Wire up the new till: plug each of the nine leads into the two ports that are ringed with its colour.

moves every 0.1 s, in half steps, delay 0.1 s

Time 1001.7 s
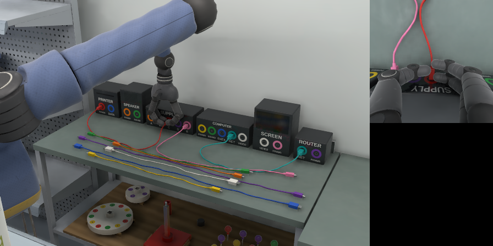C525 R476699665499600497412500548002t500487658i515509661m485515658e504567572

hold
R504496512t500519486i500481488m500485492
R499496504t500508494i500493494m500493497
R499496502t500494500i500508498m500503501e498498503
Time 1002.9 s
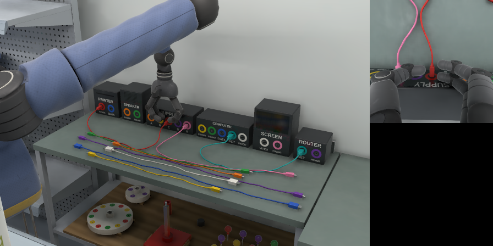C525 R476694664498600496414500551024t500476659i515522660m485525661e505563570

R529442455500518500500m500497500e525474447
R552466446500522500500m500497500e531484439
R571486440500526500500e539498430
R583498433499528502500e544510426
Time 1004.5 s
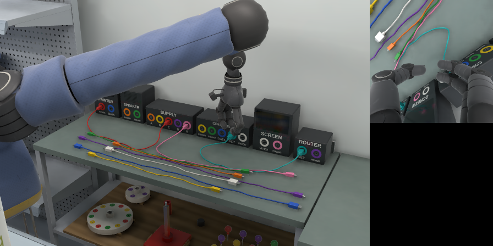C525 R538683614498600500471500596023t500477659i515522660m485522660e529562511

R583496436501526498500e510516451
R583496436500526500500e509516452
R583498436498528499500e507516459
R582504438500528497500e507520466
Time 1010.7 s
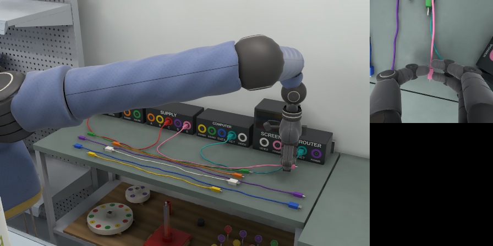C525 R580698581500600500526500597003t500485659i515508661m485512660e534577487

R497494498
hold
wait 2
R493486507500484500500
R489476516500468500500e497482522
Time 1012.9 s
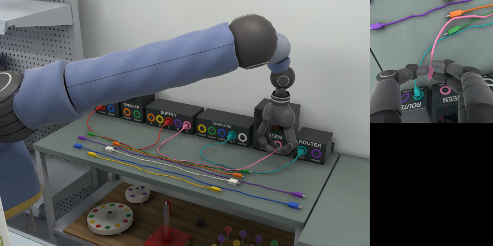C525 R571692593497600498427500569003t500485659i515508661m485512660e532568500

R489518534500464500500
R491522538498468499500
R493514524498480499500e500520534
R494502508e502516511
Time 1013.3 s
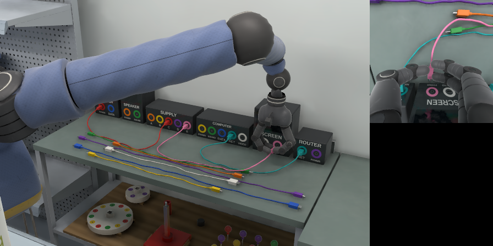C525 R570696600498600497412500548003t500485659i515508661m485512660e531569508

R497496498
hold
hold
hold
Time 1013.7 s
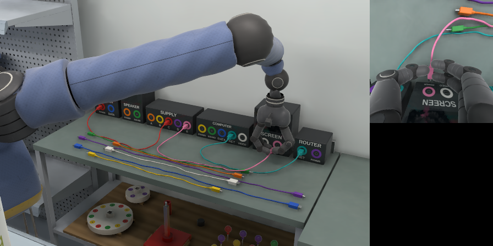C525 R569697601498600496411500545003t500485659i515508661m485512660e532570509

R504496512
R510496521
R511494527
R509496526500502500500
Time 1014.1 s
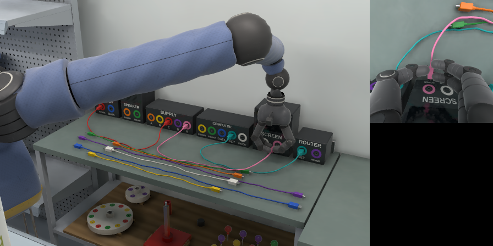C525 R571696603498600496411500545003t500485659i515508661m485512660e531570512

R508494520
R505496513
R503500509
R501506508
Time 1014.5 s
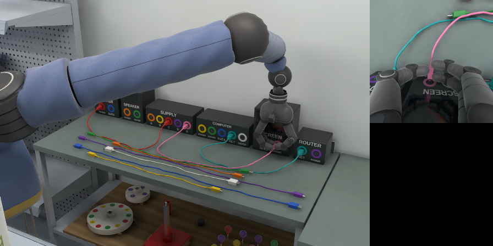C525 R573696607498600496411500546003t500485659i515508661m485512660e530571517

R501506508
R500504507
R499504504
R499504504
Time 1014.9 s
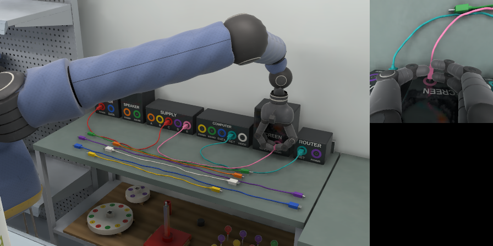C525 R574698609498600496411500546003t500485659i515508661m485512660e530572519

R500502503
R502498501
R498498503t500524483i500480486
R494498505
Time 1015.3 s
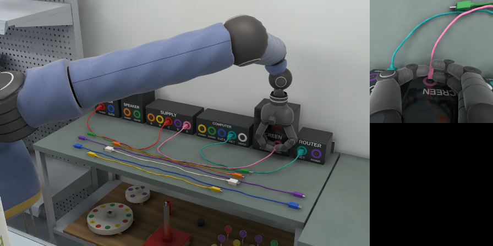C525 R574699610498600497411500546003t500485659i515508661m485512660e531573519

R495496507
R500496507498500499500
R501496508501500498500
R500494507504500498500
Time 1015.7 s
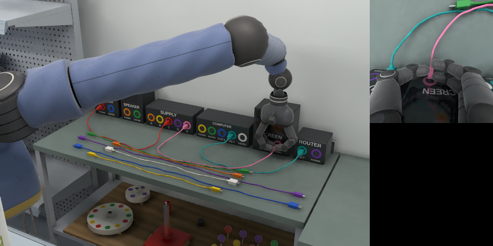C525 R574699610499600498411500546002t500485659i515508661m485512660e531573518

hold
hold
hold
hold
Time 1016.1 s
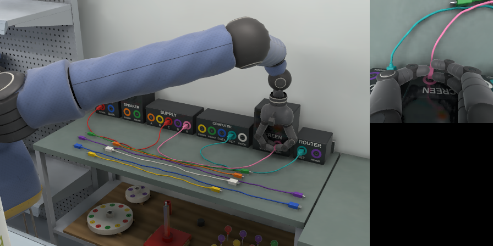C525 R574699610500600501411499546002t500485659i515508661m485512660e531573516

R500494510501498498500
R504494512502498497500
R504494515505500496500
R504492515504500498500
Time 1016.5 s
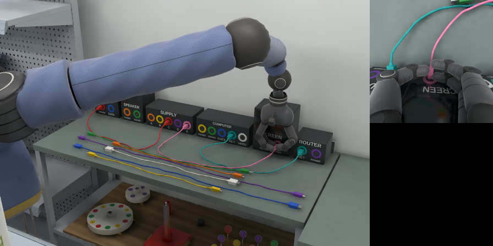C525 R575699611501600502411500546002t500485659i515508661m485512660e531574515

R504492515504500498500
R505492518
R505492518504500498500
R506492519
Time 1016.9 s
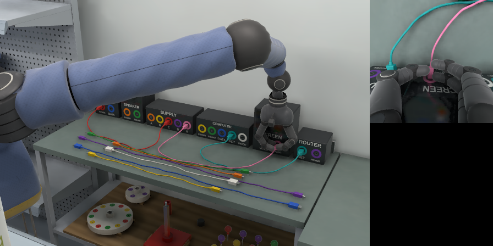C525 R575699611502600505411500546002t500485659i515508661m485512660e532574513

hold
hold
R502492511t500521485i500482488m500482489
R499492504t500510493i500494494m500492494
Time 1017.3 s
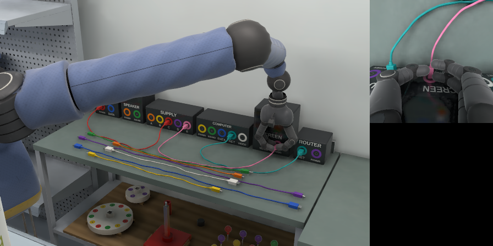C525 R575699612503600505411500546003t500485659i515508661m485512660e532574513

R497492500t500497499i500508498m500505498
R496492499t500491501i500513500m500509500
R496490499t500490501i500514501m500510500
R496486499t500493500i500508501m500509501
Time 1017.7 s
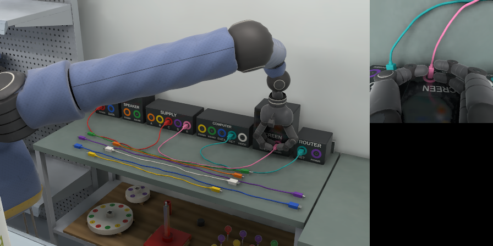C525 R575699612503600506411500546015t500480659i515517660m485517659e532574511

R496478499t500499500m500506501
R494472498t500501500m500504501
R483462483497508500500m500500501
R470456467497518500500m500498500
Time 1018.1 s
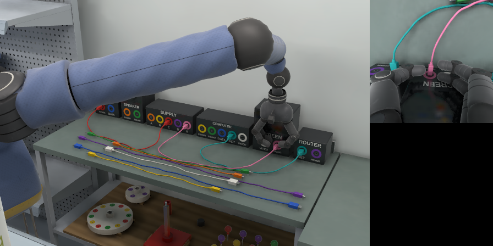C525 R574695611503600506411500546025t500476659i515522660m485525660e532573510

R465462463499528502500m500497500
R467476467499534502500
R472488478498538503500
R474494482498540503500
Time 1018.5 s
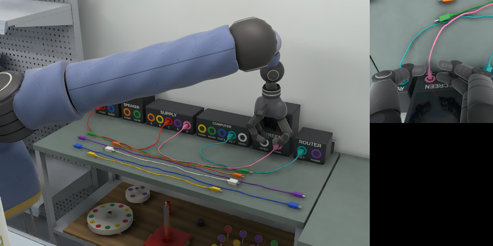C525 R568689604504600504423500564023t500477659i515522660m485522660e533570501

R476496486498538503500
R477496481498538503500e502506494
R475496483499538502500
R475496483499540502500
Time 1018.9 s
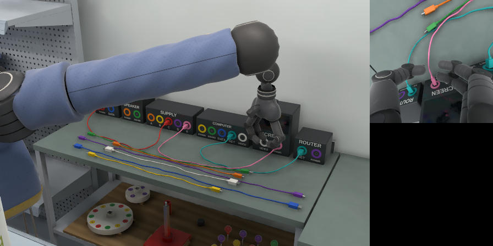C525 R563689600503600502445500584023t500477659i515522660m485522660e533572498

R473500483499538502500
R474502482499538502500
R472504481498538503500
R470506479499540504500
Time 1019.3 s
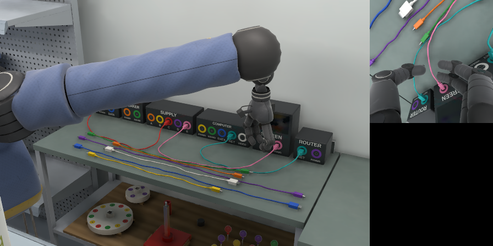C525 R558689597503600501471500596023t500477659i515522660m485522660e534573494

R467514474500540503500e503516478
R465522470500538503500
R458534466500534503500
R456544465499528502500
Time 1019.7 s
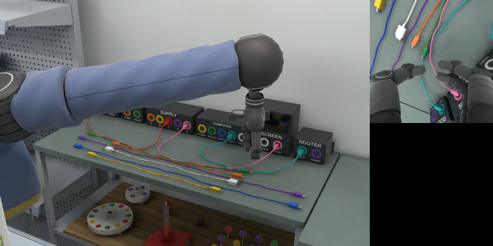C525 R552693591501600500499500600023t500477659i515522660m485522660e534576488

R471530475499516502500
hold
R496496499
hold
R494498501500502500500
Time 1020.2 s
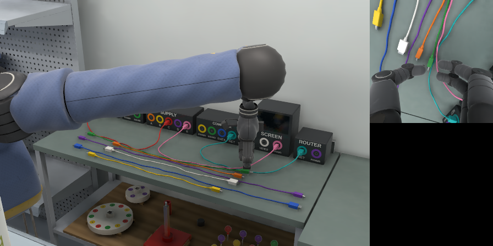C525 R547699587500600500509500600023t500477659i515522660m485522660e535581484

R479504502500506500500
R459510506500510500500
R448512508500514500500e501506508
R448514508500514500500
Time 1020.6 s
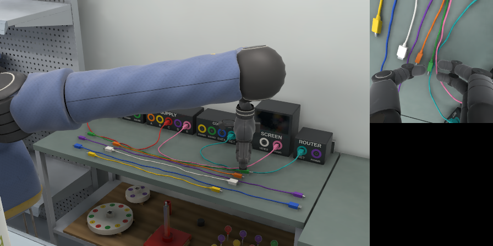C525 R543700588500600500513500599023t500477659i515522660m485522660e535582485

R458516507500512500500
R469522505500508500500
R487522501502504501500
R504520498
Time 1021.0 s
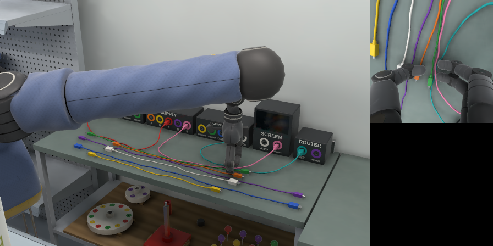C525 R535704589500600500522500598023t500477659i515522660m485522660e535583487

R522512493
R533502491
R538498490
R534498490i500500501e500498497
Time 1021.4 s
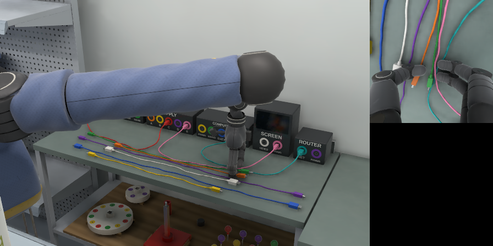C525 R538707588500600500523500597022t500477658i515522660m485522660e535585486

R522498493t500499501e500498497
hold
hold
hold
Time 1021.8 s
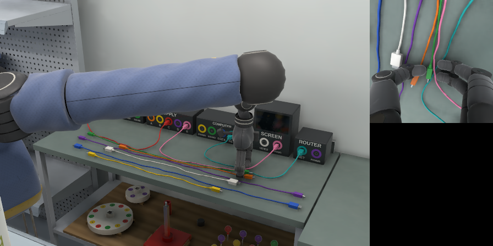C525 R543707587499600500523500597022t500477658i515522660m485522660e535584485

R498498496501508498500t500498501
R497498493500512500500
R496500495500510500500
hold
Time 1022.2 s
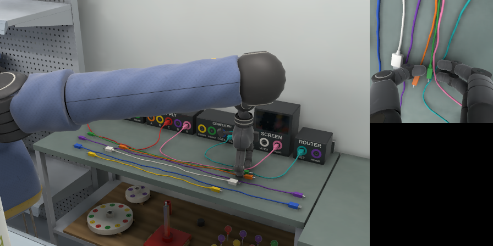C525 R543707586500600500527500596022t500477658i515522660m485522660e535585484

hold
R497498498
hold
hold
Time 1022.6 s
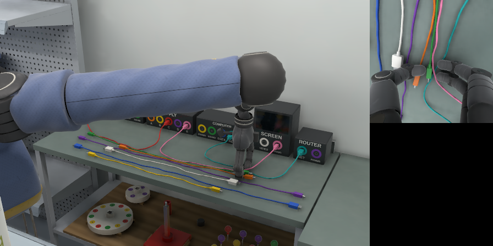C525 R543707586500600500529500596023t500476658i515522660m485522660e535585484

Rt500504501i500495500m500495500
hold
Rt500505500i500495500m500494500
Rt500499500i500495500m500494500
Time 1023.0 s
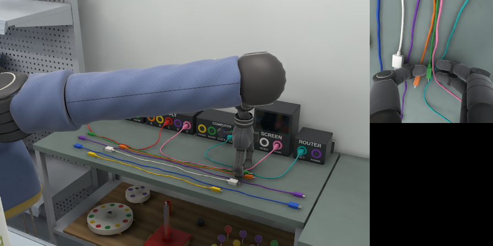C525 R543707586500600500529500596017t500479659i515519660m485520661e535585484

Ri500495500m500494499
Ri500495500m500493499
Ri500495500m500493499
Rt500499500i500495500m500499499
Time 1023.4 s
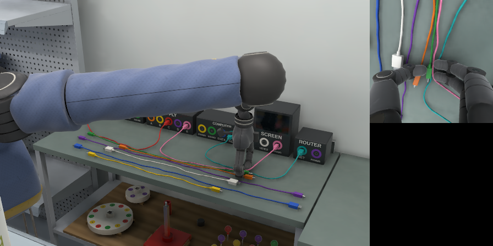C525 R543707586500600500529500596013t500479659i515513660m485516661e535585484

Ri500495500
Ri500494499
Ri500494499
Ri500494499
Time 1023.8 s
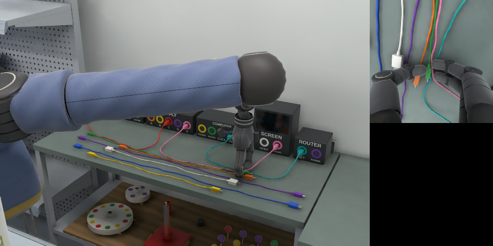C525 R543707586500600500529500596012t500478658i515508661m485516661e535585484

Rt500505499i500497498m500496498
Rt500513495i500492495m500489495
Rt500521489i500486490m500483490
Rt500524486i500481487m500479488
